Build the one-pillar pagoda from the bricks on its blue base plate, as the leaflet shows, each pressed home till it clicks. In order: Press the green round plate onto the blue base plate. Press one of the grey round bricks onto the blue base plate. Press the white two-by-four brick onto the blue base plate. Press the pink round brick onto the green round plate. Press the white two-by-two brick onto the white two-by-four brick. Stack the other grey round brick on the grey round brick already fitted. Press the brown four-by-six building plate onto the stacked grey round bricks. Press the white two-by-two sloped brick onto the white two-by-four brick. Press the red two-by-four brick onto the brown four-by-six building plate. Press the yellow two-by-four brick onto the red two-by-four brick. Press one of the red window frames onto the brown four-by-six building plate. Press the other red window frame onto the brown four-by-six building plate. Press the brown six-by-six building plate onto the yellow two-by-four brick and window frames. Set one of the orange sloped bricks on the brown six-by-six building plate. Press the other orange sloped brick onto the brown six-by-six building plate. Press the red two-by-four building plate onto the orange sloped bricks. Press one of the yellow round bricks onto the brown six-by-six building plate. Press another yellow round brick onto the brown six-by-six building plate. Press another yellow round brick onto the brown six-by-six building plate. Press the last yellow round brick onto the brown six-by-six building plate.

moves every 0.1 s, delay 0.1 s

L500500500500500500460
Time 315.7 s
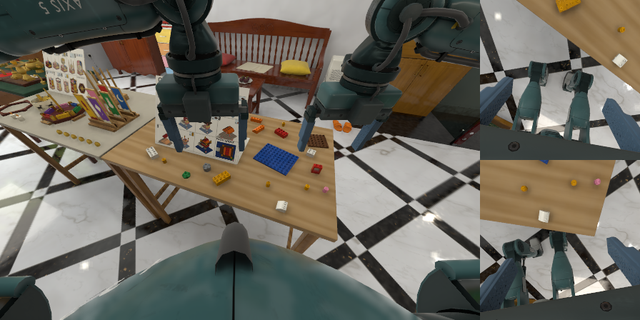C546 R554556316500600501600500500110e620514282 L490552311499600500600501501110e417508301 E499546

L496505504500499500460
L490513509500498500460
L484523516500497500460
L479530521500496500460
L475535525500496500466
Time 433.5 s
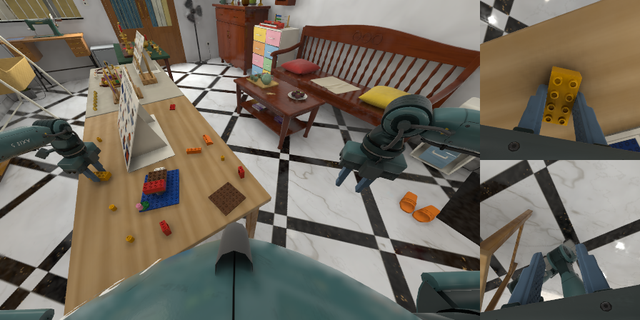C546 R581591314500600500590500455038e635532262 L371621349499600500500500600031e383544279 E499546

L537475488500495500500
L545476486500494500500
L549477484500494499500
L551480484500495499500
L551482484500494499500
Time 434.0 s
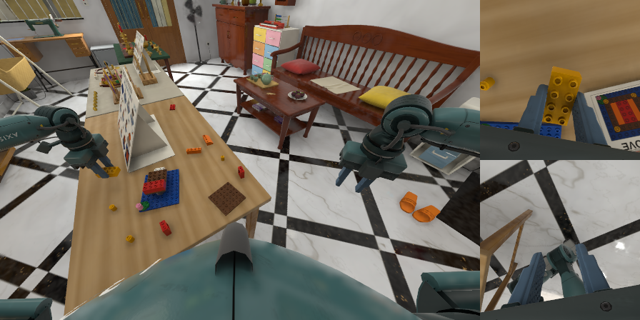C546 R581591315500600500590500455038e635532262 L391608342499600500491500600031e378537271 E499546

L551484484499494500500e501492501
L552485484499494499500e502492504
L553487484499494499500e504494508
L552490484500494499500e506495511
L547494485500495500500
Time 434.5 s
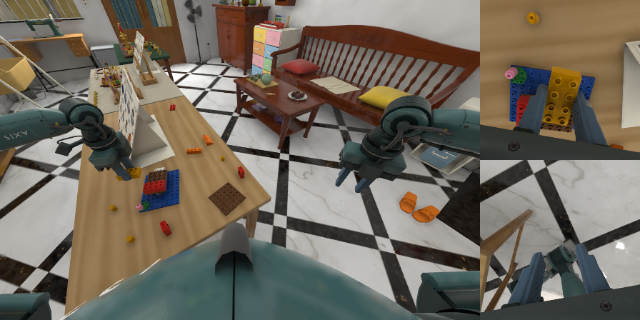C546 R581592315500600500590500456038e635532263 L418601334499600500481500598031e378534271 E499546

L540499487500496500500
L529506491500497499500
L519510495500498499500
L509508498
hold
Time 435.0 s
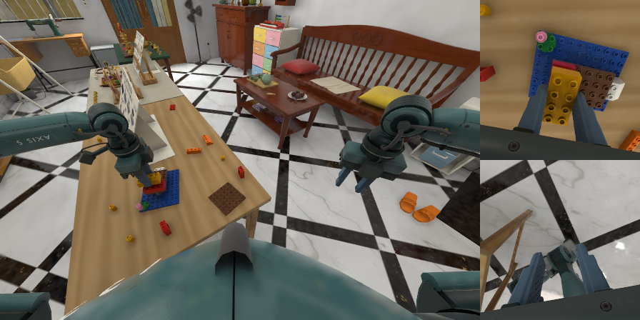C546 R581592315500600500590500456038e635532262 L434602329499600500475499597031e381534277 E499546

hold
hold
L500503500499500500500
L500507500
L499508500
L498505500
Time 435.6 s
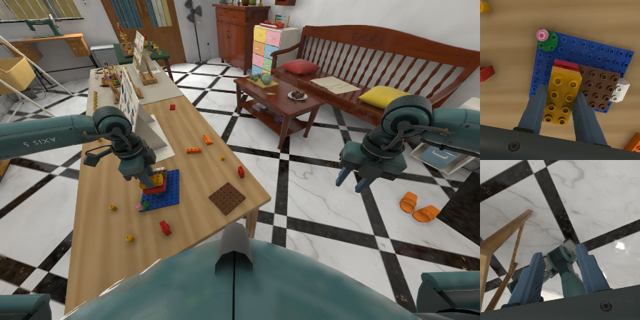C546 R581592315500600500590500456038e635532262 L434605328499600499475500597031e382535278 E499546

L498503500
L499503500
L500505500
L500509500
L500512500
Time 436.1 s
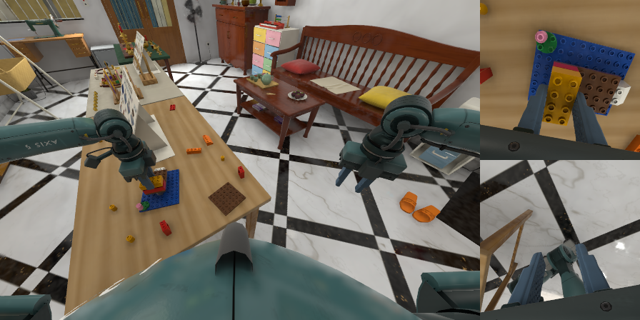C546 R581592315500600500590500455038e635532263 L434606329499600500475500597031e382535278 E499546

L500514500
L500515500
L500511500
L500507500
L500504500
L500501500
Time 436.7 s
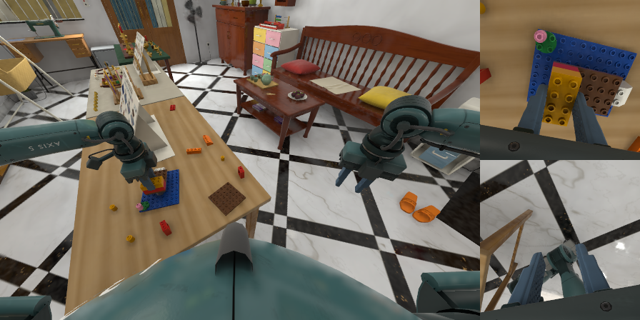C546 R581592315500600500590500456038e635532263 L434607329499600500475500597031e382536278 E499546

L500498500
L500497500
hold
hold
hold
